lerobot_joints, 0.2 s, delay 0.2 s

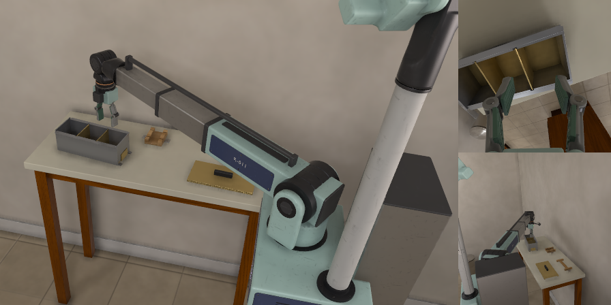R joints 33 93 185 180 0 -93 -100, 743 -447 154, 0 0 -100, -92 38 0, 56. Torso joints 715. Base. Camera 193 886 1050, 6 -81 -58, -98 -15 11
{"j1.pos": 32.8, "j2.pos": 92.5, "j3.pos": 184.7, "j4.pos": 180.4, "j5.pos": 0.0, "j6.pos": -92.5, "j7.pos": -100.2, "grip.pos": 58, "t1.pos": 715.0, "forward.pos": 0.0, "left.pos": 0.0, "turn_left.pos": 0.0}

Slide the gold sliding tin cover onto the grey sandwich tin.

{"j1.pos": 37.9, "j2.pos": 92.8, "j3.pos": 129.9, "j4.pos": 125.8, "j5.pos": 0.1, "j6.pos": -92.6, "j7.pos": -84.9, "grip.pos": 58, "t1.pos": 715.0, "forward.pos": 0.1, "left.pos": 0.0, "turn_left.pos": 0.0}
